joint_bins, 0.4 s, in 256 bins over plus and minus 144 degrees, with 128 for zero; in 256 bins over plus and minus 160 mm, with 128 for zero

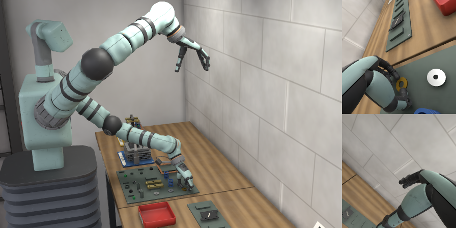R joints 130 79 -96 89 -106 95 -172, 484 -284 1464, 0 0 -100, 100 0 0, 81, tips 13 -10 103, 18 89 104, 3 90 105. L joints 46 2 -37 48 63 -56 -14, 519 -44 884, 0 0 -100, -52 85 0, 11, tips 14 -22 91, 15 -55 91, 6 -36 57. Torso joints 405. Base. Camera 85 -1640 1756, 22 93 -30, 97 -24 -3

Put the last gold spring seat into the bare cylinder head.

128 128 128 128 128 128 128 255 128 128 128 128 128 128 128 128 128 128 129 128 130 128 126 130 0 129 126 127 128 130 127 128 127 126 128 128 128 128
